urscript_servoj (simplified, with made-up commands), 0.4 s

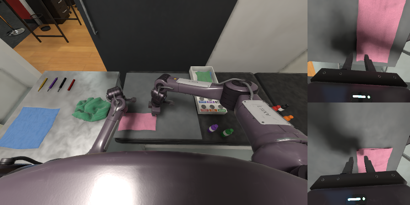R joints 68 15 -97 76 -65 -14 59, 462 5 49, 0 14 -99, -100 1 0, 33. L joints 5 5 -15 94 41 -100 63, 460 205 50, 0 0 -100, -100 1 0, 34. Torso joints 726. Base. Camera 124 1 724, 52 1 -85, 1 -100 0
right: servoj([1.1878, 0.2592, -1.6909, 1.3331, -1.1396, -0.2400, 1.0265])
right: rq_move(179)
left: servoj([0.0838, 0.0911, -0.2659, 1.6414, 0.7201, -1.7368, 1.1072])
left: rq_move(176)
set_torso([0.726])
set_base([0.000, 0.000, 0.0000])

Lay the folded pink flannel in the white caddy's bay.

right: servoj([1.1668, 0.2477, -1.7033, 1.3024, -1.1125, -0.2450, 1.0045])
left: servoj([0.0764, 0.0594, -0.2425, 1.6006, 0.7151, -1.6858, 1.0876])
set_base([0.000, 0.000, 0.0006])
